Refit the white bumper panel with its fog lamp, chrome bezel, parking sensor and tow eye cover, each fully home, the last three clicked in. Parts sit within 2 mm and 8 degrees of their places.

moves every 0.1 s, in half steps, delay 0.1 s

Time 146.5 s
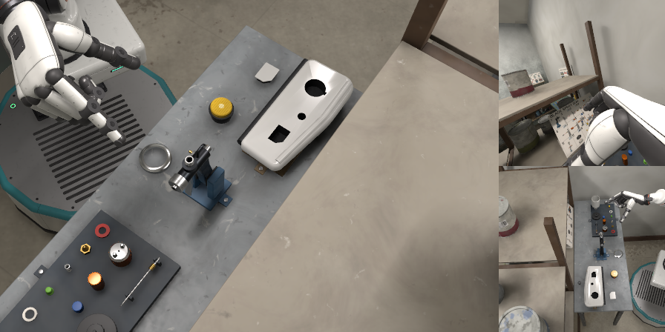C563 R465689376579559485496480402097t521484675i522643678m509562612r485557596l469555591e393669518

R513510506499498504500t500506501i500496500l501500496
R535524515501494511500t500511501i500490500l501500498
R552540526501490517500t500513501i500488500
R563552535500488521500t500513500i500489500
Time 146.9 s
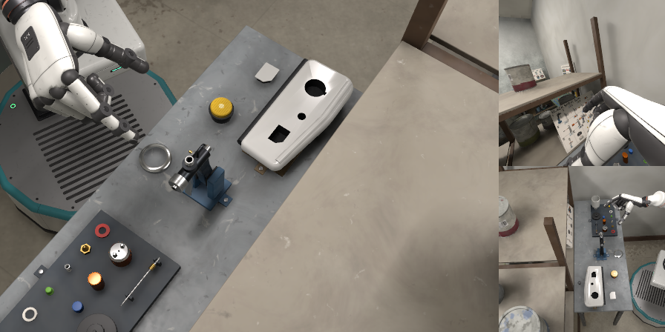C563 R470693378576563487500480402084t522493676i522635678m509562605r486557594l470555585e391669518

R565558545500486524500t500512500i500488500
R559560551501486523500t500512500i500488500
R552562555500486521500t500513500i500489500
R547564558500486521500t500512500i500488500
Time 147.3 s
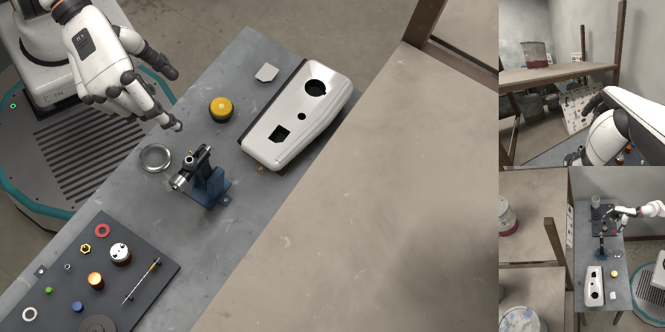C563 R483707389565576494513481403061t522508677i522620678m509562605r486557594l470555585e384668514

R541564559501488520500t500511500i500495500
R537570563501488520500t500503500i500495500
R532570563501488520500t500503500
R526570564502488518500t500503500
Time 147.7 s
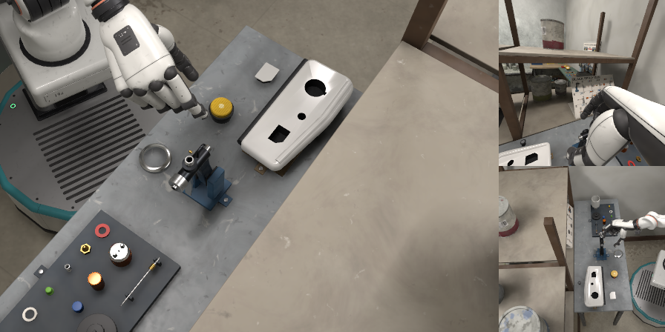C563 R491722402553585499525484404046t522519677i522612678m509562605r486557594l470555585e378668510

R519572563502488518500t499500500
R512574565501490517500t500510499i500489499m500500498r500501498l500500498
R508574566501492517500t500502500i500499500m500500501r500501500l500500499
R503572565504492517500m500500501r500500501
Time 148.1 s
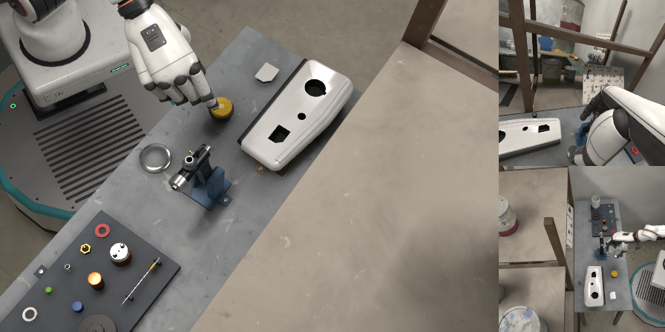C563 R495739417540591503533488406037t521525676i522605678m509562604r486557592l469555584e373668506

R499574561505494515500l501500501
R497580560505494515500
R498578552504494514500
R501574541503496511500
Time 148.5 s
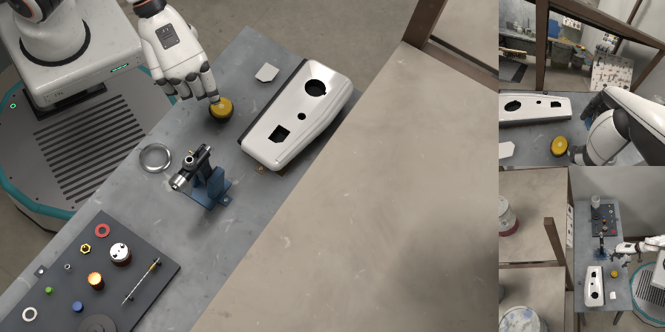C563 R494756430529596507538495408041t521523677i522609678m509562606r486557594l470555585e371668500

R503560527505498507500
R504540514
R503522506
R500508503
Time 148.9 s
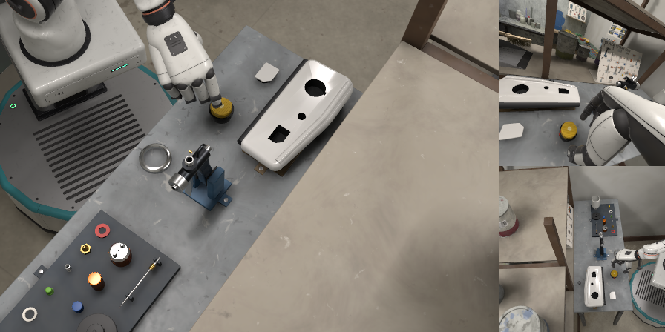C563 R495768436524597509540498408041t521523677i522609678m509562606r486557594l470555585e375666496

hold
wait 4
R499498499
hold
R499498499
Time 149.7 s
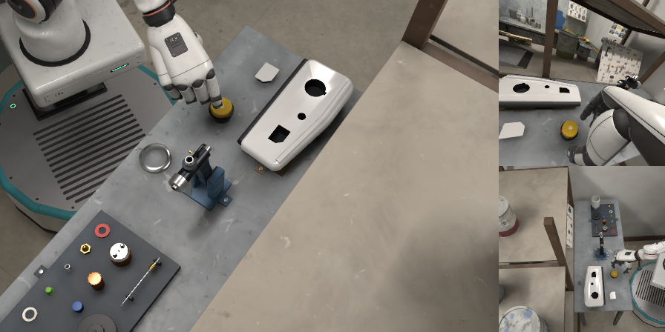C563 R495769436525597509540498408041t521523677i522609678m509562606r486557594l470555585e375666495

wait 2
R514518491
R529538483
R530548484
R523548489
